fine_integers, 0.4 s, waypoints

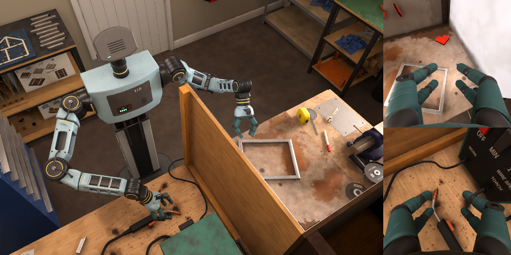R 553 -55 135, 33 43 -84, 87 -49 9, 55, tips 19 -36 131, 19 36 131, -19 35 131, -19 -35 131. L 448 409 272, 66 -25 -71, -35 -94 0, 34, tips 19 25 131, 19 -25 131, -19 -25 131, -19 25 131. Base. Camera 1045 -166 1454, -52 26 -82, 47 88 -2
55340,-5479,13495,-24317,-14552,-7666,5501,1858,-3560,13111,1857,3561,13123,-1857,3531,13083,-1857,-3504,13068,44824,40926,27160,27382,-4869,11357,3408,1857,2495,13105,1857,-2533,13127,-1857,-2548,13125,-1857,2498,13121,0,0,0

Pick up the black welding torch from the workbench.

51437,-16737,11294,-20552,-20569,-3332,5516,1858,-3574,13112,1857,3604,13085,-1857,3604,13084,-1857,-3532,13071,44831,40918,27163,27391,-4866,11355,3405,1857,2490,13107,1857,-2549,13081,-1857,-2607,13177,-1857,2469,13114,-4,0,-2
